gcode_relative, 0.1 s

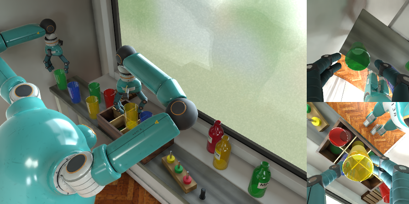R 347 -35 1137, 0 -1 -100, -75 67 0, 49, tips 0 -34 145, 12 32 146, -12 32 146. L 300 538 1066, -1 0 -100, 55 -83 -1, 69, tips 0 44 146, 12 -43 147, -12 -43 147. Base. Camera -138 -776 1868, 49 61 -62, 77 -64 -1

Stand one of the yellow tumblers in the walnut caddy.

T1 G91 G1 X1.2 Y-0.2 Z-22.4 A0.0 B0.0 C0.0 S33.7
T2 G91 G1 X-0.8 Y-0.3 Z-9.1 A0.0 B0.0 C0.0 S70.2
